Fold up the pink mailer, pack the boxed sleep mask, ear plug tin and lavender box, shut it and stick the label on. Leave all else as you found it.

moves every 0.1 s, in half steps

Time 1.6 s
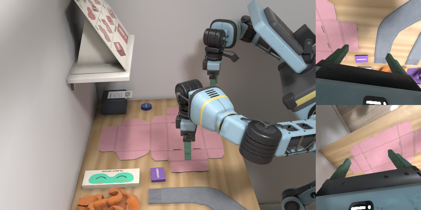C526 R549689666500600500481500402110e593647728 L518703573500600501482501402110e562661511

hold
R500500477
R499500443
R498500423
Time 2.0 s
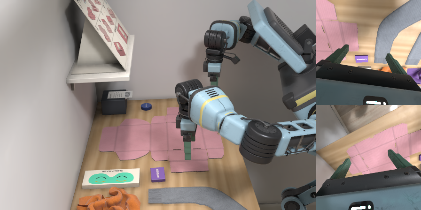C526 R549689661500600500481500402110e591646724 L518703573500600501482501402110e562661511

R500500422
R500500444e481490459
R500500477e494492482
R500500497
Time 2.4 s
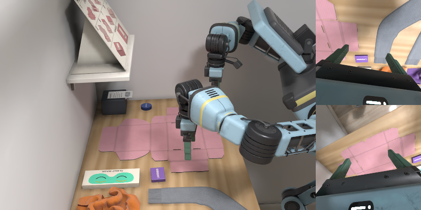C526 R549689649500600500481500402110e586644716 L518703573500600501482501402110e562661511

hold
hold
R500496500 L500496500
R500488500e494506499 L500488500e496508501
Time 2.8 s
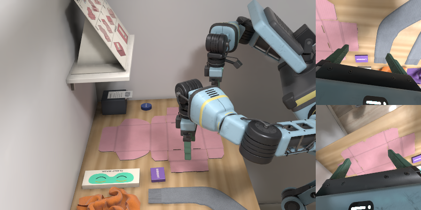C526 R549689649500600500481500402110e586644716 L518702573500600501482501402110e562661511

R500478500e490506500 L500478500e494508502
R500470500e492498499 L500470500e497498502
R500462500e496486498 L500462500e498486504
R502456499501500502500e496480495 L501454502e499480506
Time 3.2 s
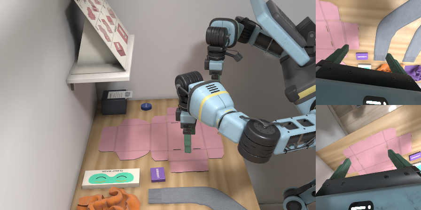C526 R549682649500600500481500402110e585643716 L518696573500600501482501402110e561660512

R502446499e498474494 L500446500501500502500e498474507
R500446500e499470493 L500446500e499474506
R500454500e501470494 L500454500e501472507
R500462500e500472497 L500462500e499472506
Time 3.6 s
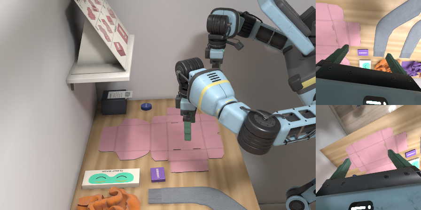C526 R550671649499600500481500402110e585637714 L518684573499600501482501402110e561654513

R498458501e502468496 L500458500e501470507
R500458500e502466496 L500458500e501468507
R500458500e503466498 L500458500e502466506
R500456500e505464496 L500456500e502464506
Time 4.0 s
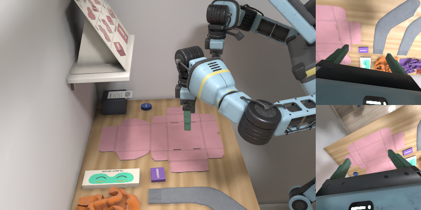C526 R549660649499600500481500402110e585630713 L518674573499600501481501402110e561647514

R500460500e505466496 L500460500e504468505
R502462499e505468496 L500460500498500501500e504468505
R500460500500500503500e505466496 L500460500e504468505
R500462500e505466496 L501462502e504470505
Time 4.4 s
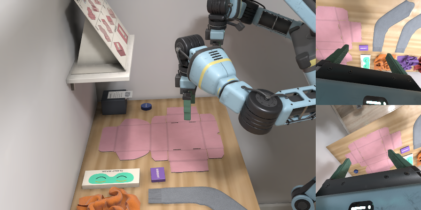C526 R550651649498600500481500402110e586622712 L518665573498600501481500402110e562640516

R502462499e506464495 L500462500e505468504
R502466499e506468495 L500466500501500502500e505470504
R500466500e506468495 L500464500e506470505
R500458500e509460493 L500458500e508462507
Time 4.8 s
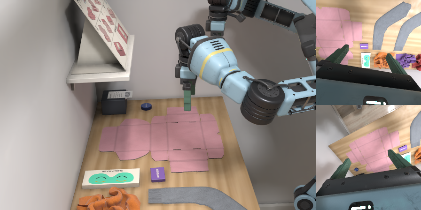C526 R550644649498600500481500402110e588615711 L518658573498600501481501402110e563633517

R500458500e512460493 L500458500e509462508
R500464500e512462493 L502464499e512464509
R500458500e515456491 L500458500e513460510
R500462500e517460489 L500464500e513462513
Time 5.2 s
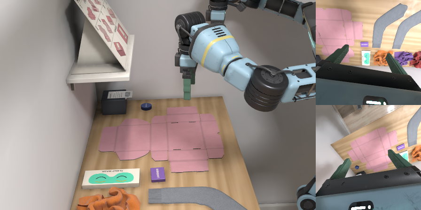C526 R550634649498600500481499402110e591605710 L518647573498600501481501402110e566624519

R500472500e519466488 L501472502e514468515
R498478501e520468487 L500478500499500498500e518470517
R497490500500500497500e516480488 L498490501e513484517
R496502501e505498491 L497504500500500497500e504502512
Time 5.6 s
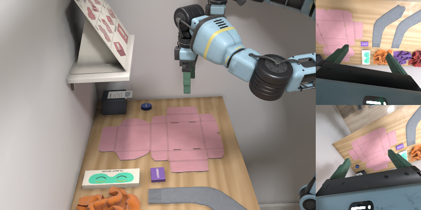C526 R550630649499600500481500402110e595598707 L518643573499600501481501402110e569618522

R496508501 L497512500e498512507
R498498501500500500500
hold
hold
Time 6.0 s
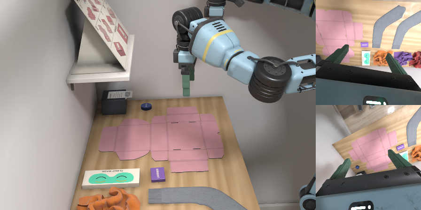C526 R549631649500600500481500402110e595600706 L518645573500600501481501402110e569620523

R502496499
L500496500 B500502499
B501507495
B503513490
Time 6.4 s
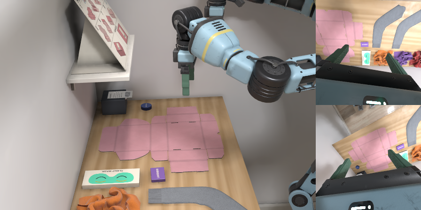C526 R549631649500600500480500402110e595600706 L517644573500600501480501402110e568620522

L499498496500500500500 B504520486
B505526483
B506530480
B507532477
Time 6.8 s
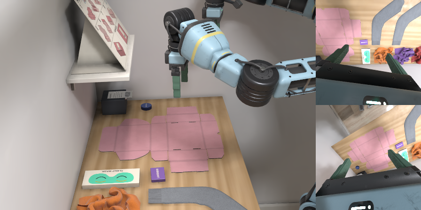C526 R546631643499600500474500403110e595600699 L510644570500600501475501403110e559620517

B507533476
B507533477
B507532478
B506529480
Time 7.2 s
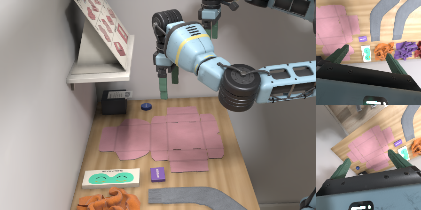C526 R543631638500600500468500405110e596599690 L502644567500600501468501405110e546620512

B505525482
B504519486
B503513491
B501507495
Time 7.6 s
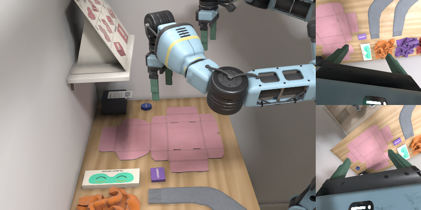C526 R540631635500600500464500407110e595599685 L497644566500600501465501406110e538620508

hold
hold
hold
hold
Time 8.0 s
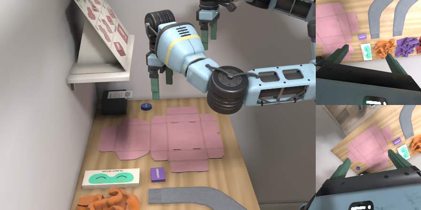C526 R541631636499600500464500407110e596599684 L497644566500600501465501406110e538620508

hold
hold
R500502497497500500500
R501504492494502499500
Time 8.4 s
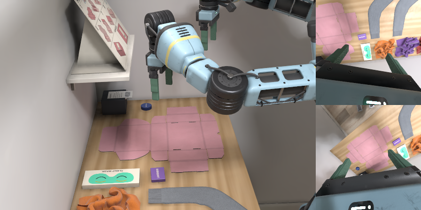C526 R541631635500600499464499407110e595600684 L497644566500600501465501406110e538620508

R499508483489506499500
R499512473483508498500
R497516464478510497500e499516506
R499516456471514495500e501516507
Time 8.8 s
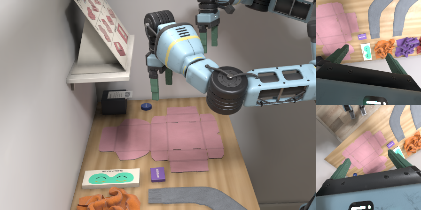C526 R540633629501599487459489410110e595603685 L497644566500600501465501406110e538620508

R500514447465518494500e500524510
R499510440460520491500e500532510
R498508436455524487500e500538510
R497500431449530484500e503540510
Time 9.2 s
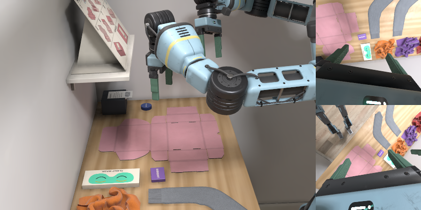C526 R540636617504591458444467424110e595609687 L497644566500600501465501406110e538620508

R497492431446532479500e504544512
R494482434444536473500e503546510
R488474439440540465500e506552511
R481462446435542459500e509552511
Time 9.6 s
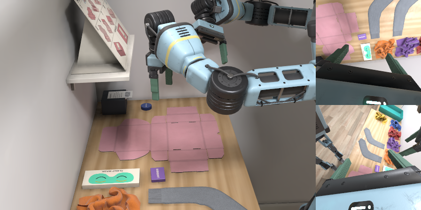C526 R538631600503559419416458466110e596619689 L497644566500600501465501406110e538620508

R473454458433542453500e510554510
R462452474433544446500e512558509
R453450491432546441500e515560509
R443454511430544435500e519560511
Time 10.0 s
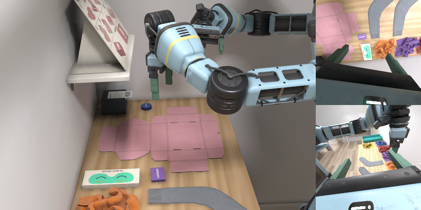C526 R530620596488514402401494512110e598631691 L497644566500600501465501406110e538619508

R433462531428544429500e519562508
R425478550428542427500e523562507 L500500500
R423494567427540425500e526560505
R421516581427538422500e528558504
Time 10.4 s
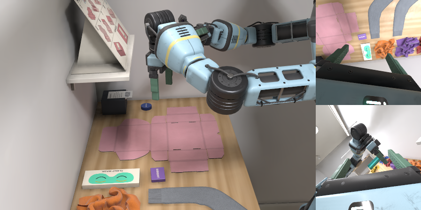C526 R513617608454478414424560525110e603644692 L497644566500600501465501406110e538620508

R421538591426538421500e530558502
R427562599426536421500e531556501
R437584602427536422500e532554503
R451602601430536425500e534550501
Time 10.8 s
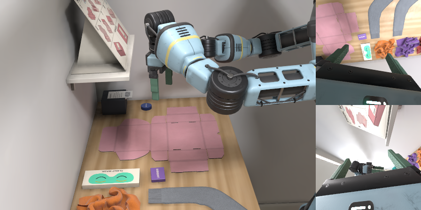C526 R499629627423476441471596499110e609656693 L497644566500600501465501406110e538620508

R467620594432534429500
R480628586433532430500
R494638578437532432500
R510638565444532437500
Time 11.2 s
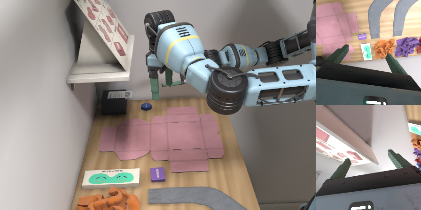C526 R494661648404505472520582447110e617665693 L497644566500600501465501406110e538620508

R523634556448532442500
R533628546453530445500
R539618538456528450500
R544606527463524455500e524518502
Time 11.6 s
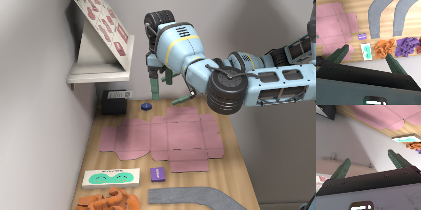C526 R502689658408536485531547417110e624672692 L497644566500600501465501406110e538620508

R545596519468522459500e520512503
R544580514472520464500
R540566509477516470500
R533554507484512477500
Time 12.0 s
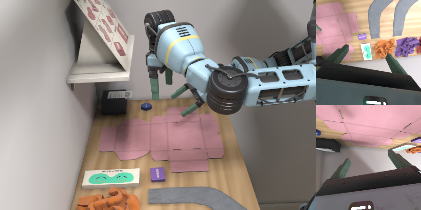C526 R511705661418556488528521406110e629675693 L497644566500600501465501406110e538620508

R526538505488510481500
R517524502491508489500
R508512501496504495500
hold
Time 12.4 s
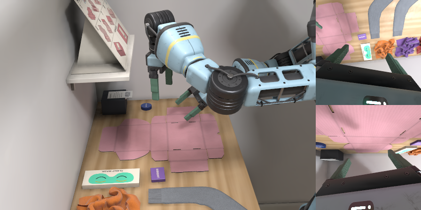C526 R514710661422561489525514404110e630677692 L497644566500600501465501406110e538620508

hold
R490516497497506487500 L513530513501498502460e501504492
R481532495496512472500 L525564529501496504460e503506485
R473542491496518462500 L534590537501496504460e503516488
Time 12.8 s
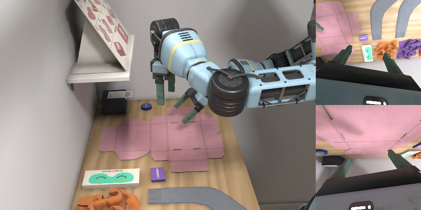C526 R512715660431572492521509403110e625676689 L500653570498600501466500406085e538620506

R469548489495522458500 L539598541502494503460e502534496
R470550488494522456500 L540602542502494503460e501546504
R473546488495520458500 L539598543502494506460
R477538490497518464500 L541596544502494506460
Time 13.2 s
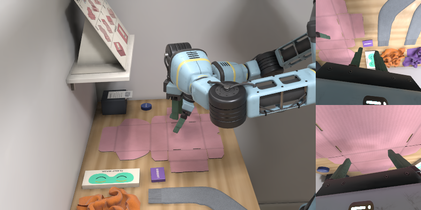C526 R505725658456590498506501400110e607670675 L509675580494600502471500404027e539629507

R482532493497516470500 L547598545502494503466
R490520497498510481500 L554598547504494502500
L560594548506492501500
L564590549504488499500
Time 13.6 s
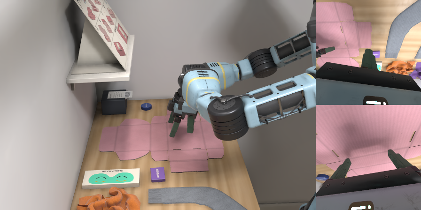C526 R503729657466594500501500400110e598663665 L521697590493600504477502403000e540641512

R501500502 L564588549504486495500
L551596544499484493500
L535604539495482494500
L529594534495478494500
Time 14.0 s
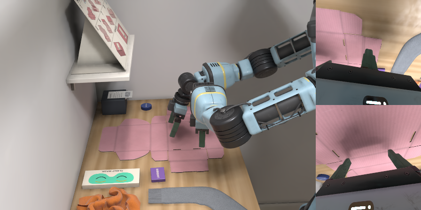C526 R504729657466594500501500400110e598663665 L531719600498600502490501401000e544654522

L526574528495476494500
L518542514498484497500
L508516504
hold
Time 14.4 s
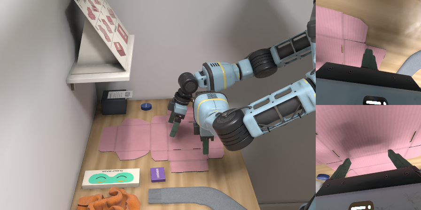C526 R503729657466594500501500400110e598663665 L534726603500600500500500400000e547660528

hold
hold
R499512498
R497522500
R497522500
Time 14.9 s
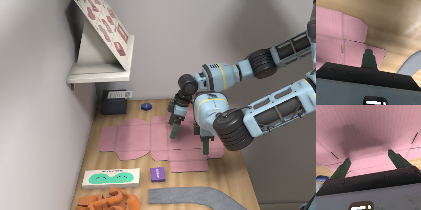C526 R503732657466594500501500400110e597663663 L534726603500600500500500400000e547660528

R498518501
R500518500
R500516500
hold
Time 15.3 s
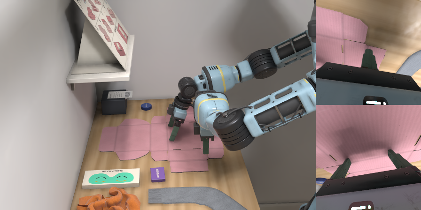C526 R503734657465594500501500400110e596662661 L534726603499600500500500400000e547660528

hold
hold
hold
hold
